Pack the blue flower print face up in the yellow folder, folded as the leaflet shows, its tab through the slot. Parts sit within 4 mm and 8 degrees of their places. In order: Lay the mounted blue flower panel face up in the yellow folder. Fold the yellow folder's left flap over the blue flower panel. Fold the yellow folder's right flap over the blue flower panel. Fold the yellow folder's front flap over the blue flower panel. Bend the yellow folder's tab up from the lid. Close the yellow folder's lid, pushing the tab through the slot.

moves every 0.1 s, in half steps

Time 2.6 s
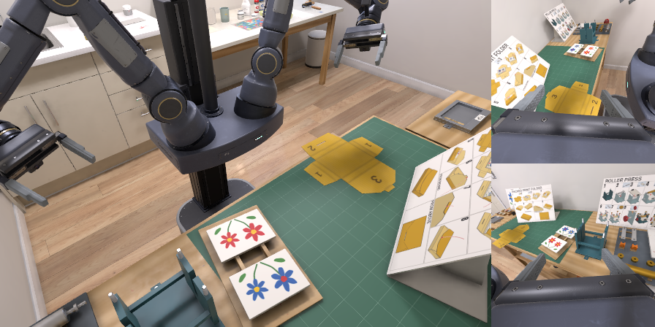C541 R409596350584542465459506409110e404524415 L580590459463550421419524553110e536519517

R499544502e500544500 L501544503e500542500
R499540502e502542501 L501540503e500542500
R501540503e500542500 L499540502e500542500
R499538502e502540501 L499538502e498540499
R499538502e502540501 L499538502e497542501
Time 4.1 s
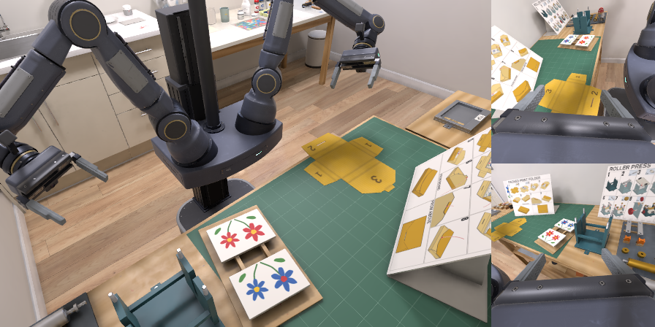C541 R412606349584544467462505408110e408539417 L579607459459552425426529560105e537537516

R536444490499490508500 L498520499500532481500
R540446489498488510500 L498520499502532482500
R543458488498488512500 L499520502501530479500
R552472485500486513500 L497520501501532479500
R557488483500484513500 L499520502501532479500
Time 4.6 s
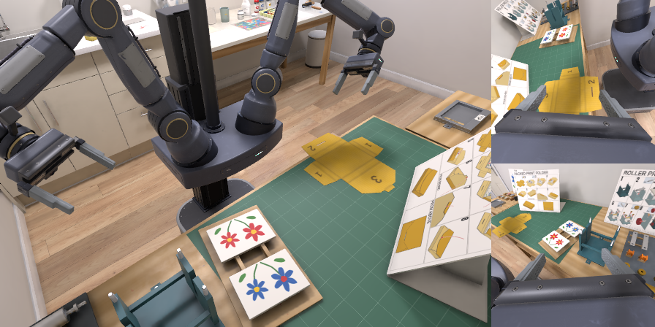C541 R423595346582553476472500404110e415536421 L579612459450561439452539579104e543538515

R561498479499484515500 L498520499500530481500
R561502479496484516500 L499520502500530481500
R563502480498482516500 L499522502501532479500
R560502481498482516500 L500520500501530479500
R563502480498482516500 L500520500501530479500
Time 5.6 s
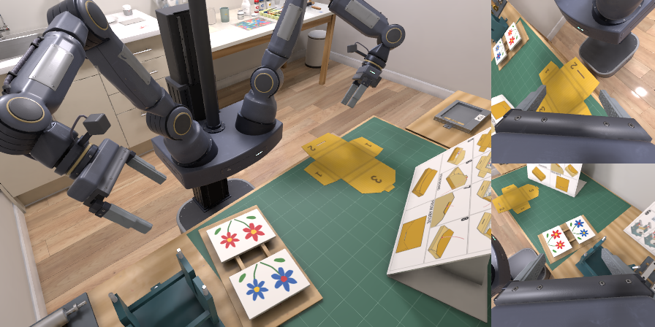C541 R456596335567574498504494400110e408540413 L580623458450581470518543588104e549540512

R561502479498482516500 L502520501501532479500
R561502479498484516500 L502518501501530479500
R561502479498484516500 L503520503501530479500
R558512481497484514500e505534434 L504520501501532479500
R551524482498484512500 L504518501502532482500
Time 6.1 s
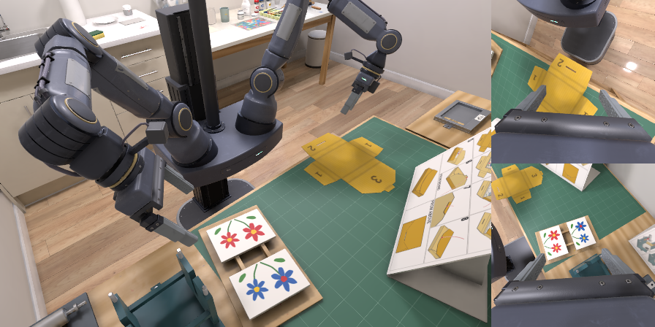C541 R472597329555583507520494402110e408548396 L581629458460590485550536579104e550540511

R543538486498486512500 L502518501502530482500
R538548488498490510500 L503518499501530479500
R536556490498490510500 L504518501501532479500
R534558489498490510500 L504518499501532479500
R535556487499490508500 L504520499500530481500
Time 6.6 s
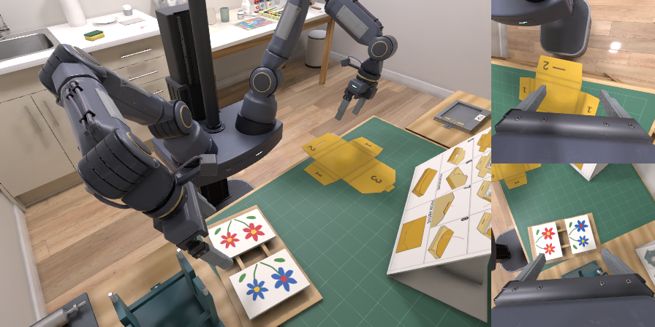C541 R483611325545589511531496405110e413556383 L582634458474596496576523561104e549540510

R534556489499490508500 L504518499500530481500
R534556489498490510500 L504518499501530479500
R534556489497490509500 L505516498501530479500
R534554489497492508500 L504514499500526483500
R534552489499492508500e533536463 L504510499500520487500
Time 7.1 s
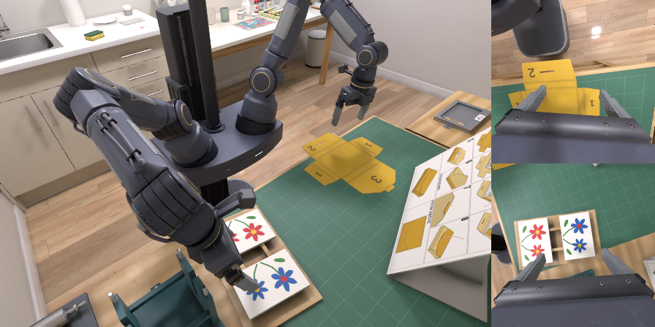C541 R492626321537592514540498408110e421563373 L583639457491600501592508539104e549539510

R529544491499492508500 L502506501501514492500
R522536493500492506500 L500504500500510494500
R515524495499496504500 L499502502
R510514497499498504500
R504506499
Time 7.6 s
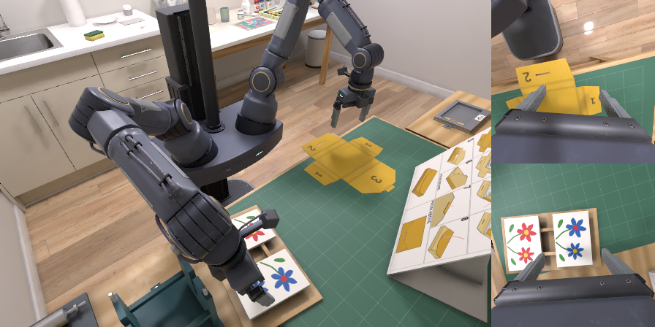C541 R498635319531594516545500411110e428569368 L583640457496600502595503531104e548539510

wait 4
L499500502
hold
R499496504 L499500504
hold
hold
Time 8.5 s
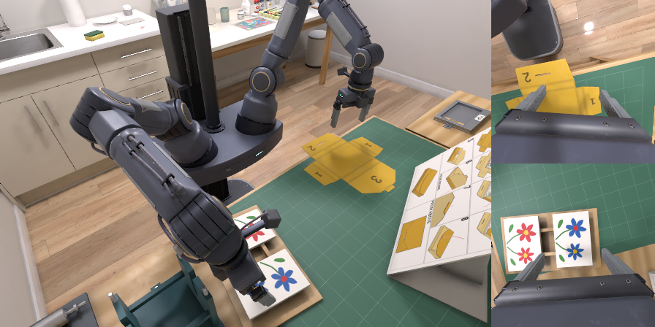C541 R498635319530594516545500411110e428569368 L583640457496600502595503532104e548539510

hold
R503512503
R508530507
R511548510
R513558511
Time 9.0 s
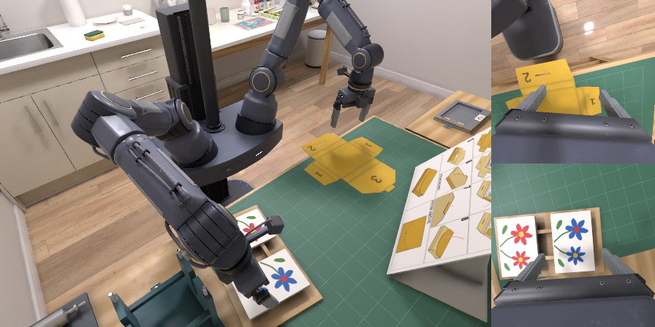C541 R500642321530594516545500411110e428570367 L583640457496600502595503532104e548539510

R509556510
R506546506
R501532503
R499520502
R499508502
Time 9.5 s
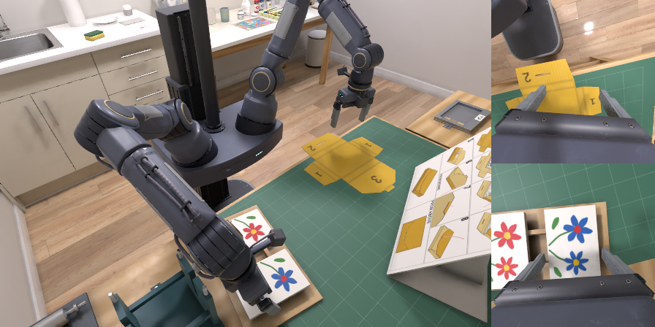C541 R501652321530594516545500411110e429574365 L583640457496600502595503532104e548539510

hold
hold
R499498502500500500485
hold
hold
hold
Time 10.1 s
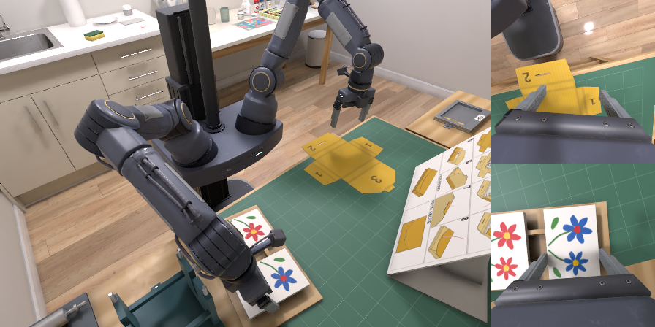C541 R501652322530594516545500411099e429574365 L583640457496600502595503532104e548539510

hold
hold
R499498502500500500494
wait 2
R502480505e495498502
R509464516
R529462544498498499500
R550472573500496500500
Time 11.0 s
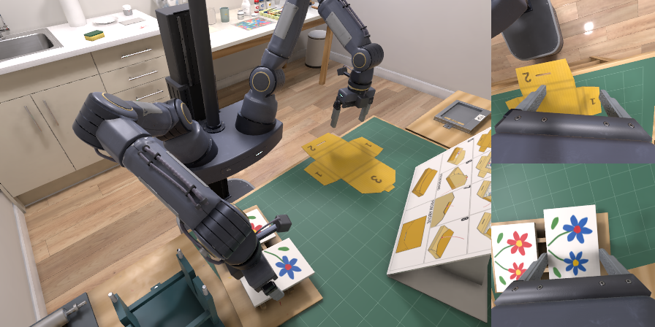C541 R505646328530594515546500411099e429571366 L583640457496600502595503532104e548539510

R558484587500496500500
R559490589
R558494591501498498500e521482512
R560496592501496498500e526488510
R559498589e533488510
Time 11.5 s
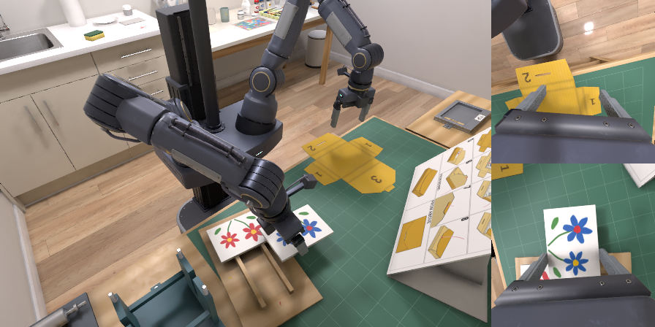C541 R521645351530594516548500412099e435564371 L583640457496600502595503532104e548539510

R558496587500496500500e538488512
R558496587500496500500e541488511
R557498589e545492512
R557498589501496498500
R557500589
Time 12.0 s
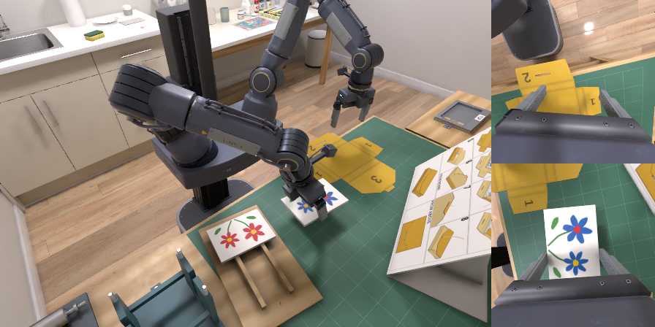C541 R537644374530594517551500414099e446561374 L584640457496600502595504532104e548539510

R558500587500496500500
R558500587
R560500588500498500500e560502517
R558500587501496498500e560506517
R556500586501496498500e562504523
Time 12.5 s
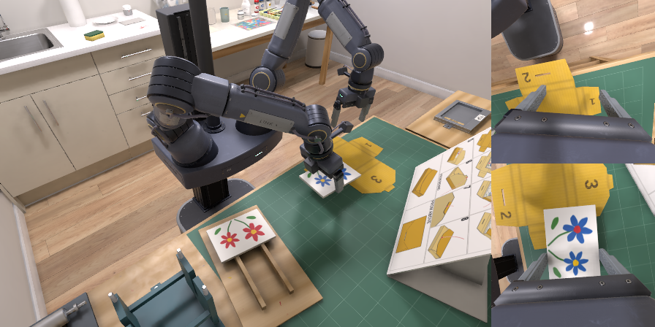C541 R553645397529594518554500416099e462560380 L584640457496600502595503532104e548539510

R556502586e564504528
R557504589500498500500e567508533
R557504589500496500500e569512538
R556506586501496498500e567514539
R554512581501496498500e564516540
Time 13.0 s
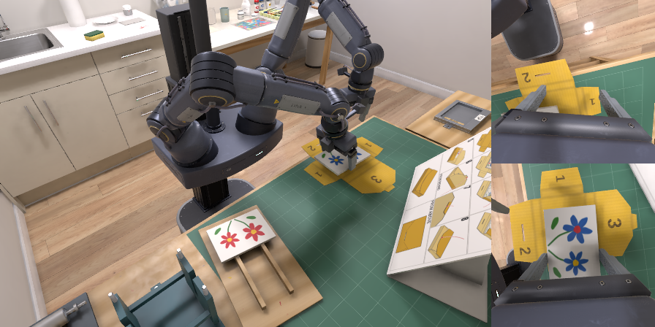C541 R568647420528594519556500417099e479563389 L584640457496600502595504532104e548539510

R541522564e554520532
R527528544e541520521
R511528521
R504522508
R498512499
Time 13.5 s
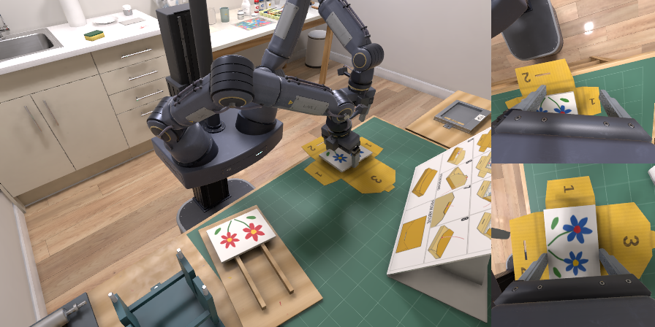C541 R574654428528594520556500417099e489567394 L584640457496600502595504532104e548539510

R498502499
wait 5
R496498499
hold
hold
hold
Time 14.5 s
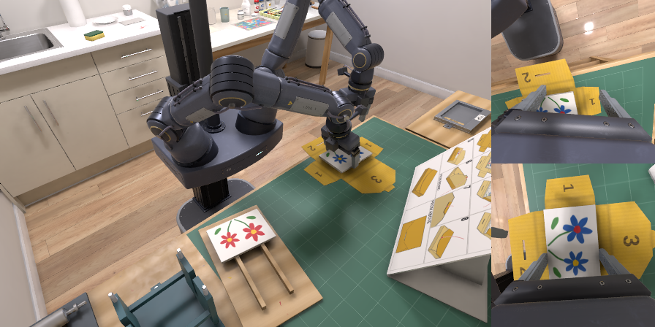C541 R574654428528594520556500417099e489567394 L584640457496600502595504532104e548539510

R496504499 L497516501
R497508497 L497538503
R497510497500498500500 L497556503
R499508497 L497562503
R498504499 L497554503
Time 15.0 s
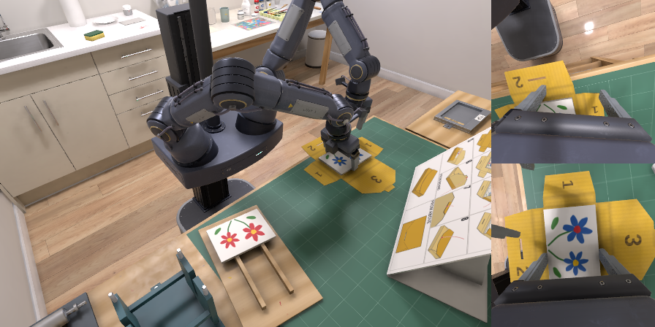C541 R574656427528594520557500418099e489568393 L584651458495600502595504532104e554541507

R498502499501500498510 L497538501
R496500501506500489500 L497520501
R497498501511500481500
R498496499518500473500
R498496499522500470500e463510455
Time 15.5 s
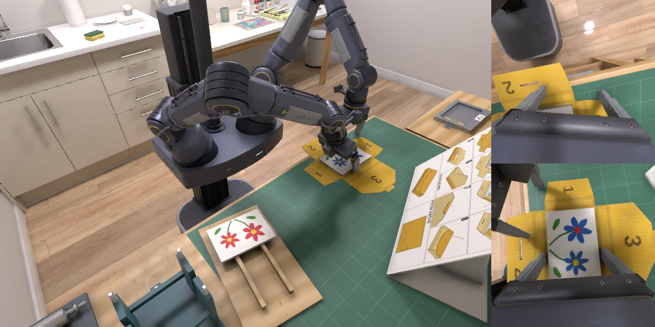C541 R574656427539588527557500418109e485568388 L583657458495600502595504532104e557543505

R496496499522500470492
R497496501520500469500
R497498501514500479500
R497500501
R497508501
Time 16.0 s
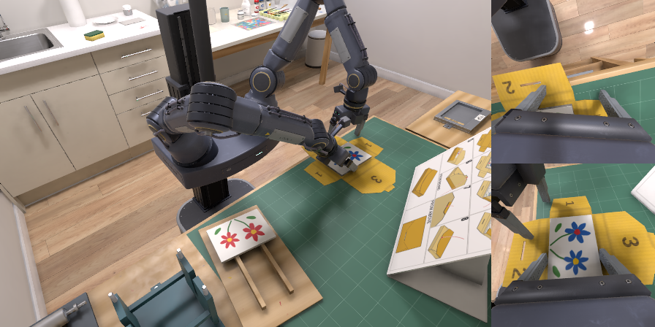C541 R573656427555574538557500418101e478573379 L583656458496600502595504532104e557543505

R497514501
R497516501
hold
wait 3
L498498499
hold
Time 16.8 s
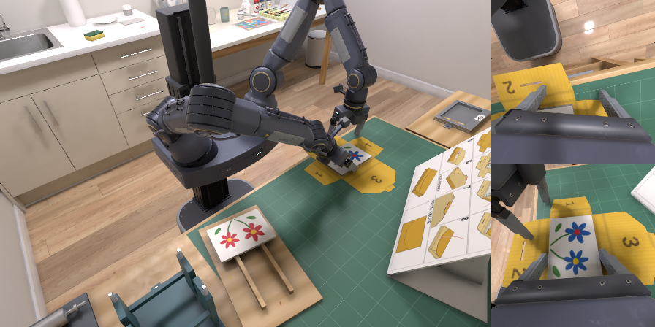C541 R573656427556573539557500418101e478574378 L583656458496600502595503532104e557543505

hold
hold
L501502498
L502506494500502500500
L503506492e513508498
L503500491
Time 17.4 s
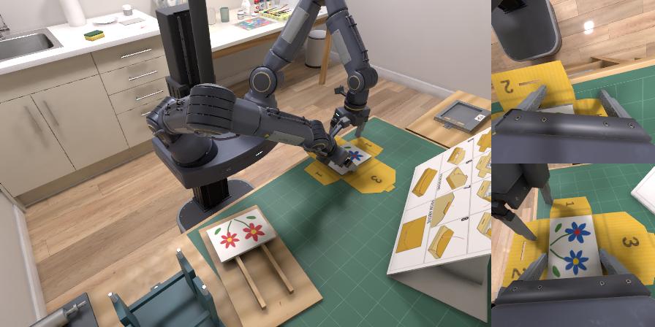C541 R573656427556573539557500418101e478574378 L584657457496600502595503531104e559544504

L502496494
L501494496
L501494498
hold
hold
hold
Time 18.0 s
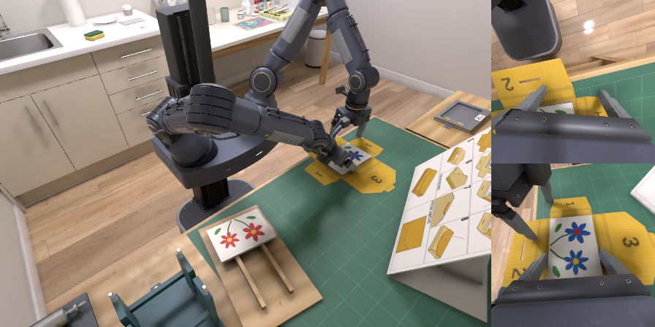C541 R573656427556573539557500418101e478574378 L584657456496600502595504531104e559544504

L496498505
L493498508
L494502506
L497506503
L501504496
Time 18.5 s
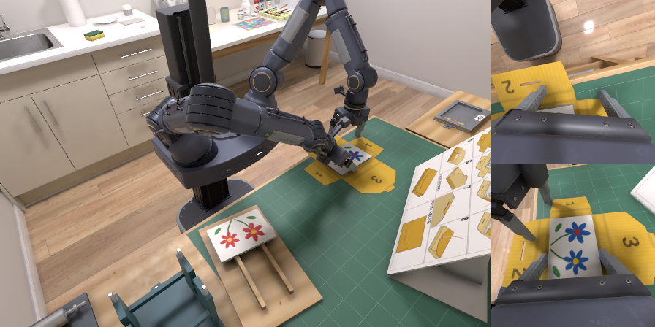C541 R573656427556573539557500418101e478574378 L584657457496600502595504531104e559544504

L505500491
L505496491
L502494494
L501494496
hold
